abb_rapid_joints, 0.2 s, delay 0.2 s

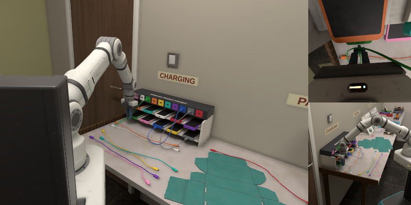R joints 26 57 76 -1 47 24, 646 -289 53, -1 -1 -100, -77 -64 1, 11. Torso joints 594. Base. Camera -480 -135 537, 91 -26 -31, -25 -97 7
MoveAbsJ [26.1,57.0,75.8,-0.5,47.3,24.2], vmax, fine, tool0;
g_MoveTo 10.6;
Set_torso [593.6];
Set_base [0.0,0.0,0.0];

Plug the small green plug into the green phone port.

MoveAbsJ [26.6,58.5,72.5,-0.5,49.0,23.7], vmax, fine, tool0;
g_MoveTo 0.0;
